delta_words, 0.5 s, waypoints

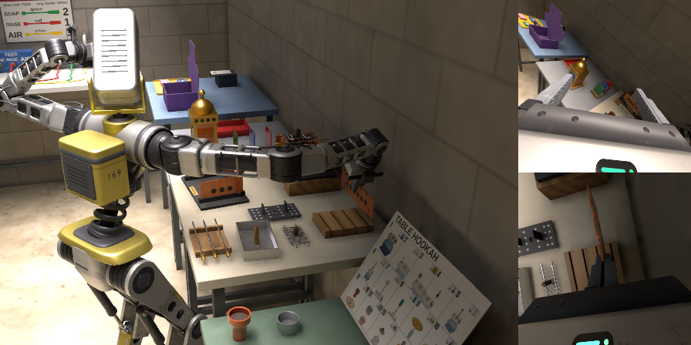R 294 742 1540, -11 88 45, 97 0 25, 3. L -491 404 1865, 63 23 74, 77 -29 -56, 110. Base. Camera 1705, 0 41 91, 100 1 0

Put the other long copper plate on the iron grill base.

R left 168 up 46 away 72 ccw 2 close 3 L left 1 B500500500
